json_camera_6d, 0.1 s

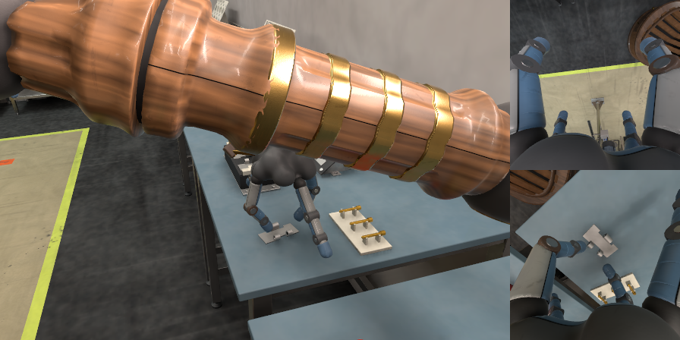R 59 100 825, 4 89 46, 88 -24 40, 53, tips 0 -36 179, 146 0 157, 0 36 179, -144 0 160. L -548 -242 1092, 4 89 46, 80 25 -55, 195, tips 0 110 179, 110 0 179, 0 -110 179, -110 0 179. Base. Camera 521, -4 -89 -46
{"right": {"position": [0.059, 0.100, 0.825], "rotation": [-0.465, -0.394, 0.793, 0.885, -0.244, 0.398], "gripper": 0.053, "thumb": [0.000, -0.036, 0.179], "index": [0.146, 0.000, 0.157], "middle": [0.000, 0.036, 0.179], "ring": [-0.144, 0.000, 0.160]}, "left": {"position": [-0.548, -0.242, 1.092], "rotation": [0.600, -0.384, 0.701, 0.799, 0.249, -0.547], "gripper": 0.195, "thumb": [0.000, 0.110, 0.179], "index": [0.110, 0.000, 0.179], "middle": [0.000, -0.110, 0.179], "ring": [-0.110, 0.000, 0.179]}, "base": [0.000, 0.000, 0.000]}

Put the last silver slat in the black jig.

{"right": {"position": [0.059, 0.105, 0.828], "rotation": [-0.465, -0.394, 0.793, 0.885, -0.243, 0.398], "gripper": 0.053, "thumb": [0.000, -0.036, 0.179], "index": [0.146, 0.000, 0.158], "middle": [0.000, 0.037, 0.179], "ring": [-0.147, 0.000, 0.157]}, "left": {"position": [-0.548, -0.242, 1.091], "rotation": [0.600, -0.385, 0.701, 0.799, 0.249, -0.547], "gripper": 0.195, "thumb": [0.000, 0.110, 0.179], "index": [0.110, 0.000, 0.179], "middle": [0.000, -0.110, 0.179], "ring": [-0.110, 0.000, 0.179]}, "base": [0.000, 0.000, 0.000]}
